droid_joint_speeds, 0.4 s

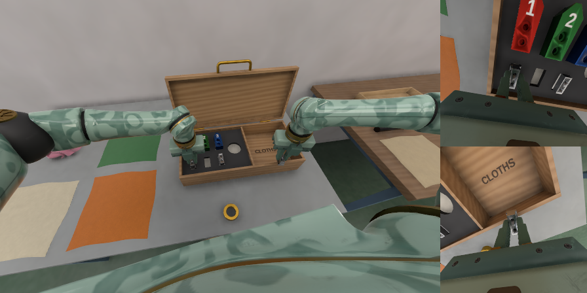R joints 88 72 -105 128 100 -89 104, 340 -310 130, 0 0 -100, -34 -94 0, 16. L joints 88 12 -107 91 -123 85 -129, 429 16 95, 0 0 -100, -10 -99 0, 16. Torso joints 386. Base. Head -14 54. Camera 121 -18 593, 56 -14 -81, -25 -97 0

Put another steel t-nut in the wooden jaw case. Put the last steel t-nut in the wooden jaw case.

[0.00, 0.00, 0.00, 0.00, 0.00, 0.00, 0.00, 1.00, -0.05, -0.02, -0.02, -0.05, -0.02, -0.04, 0.01, 1.00, 0.000, 0.000, 0.000, 0.000, 0.00, 0.00]
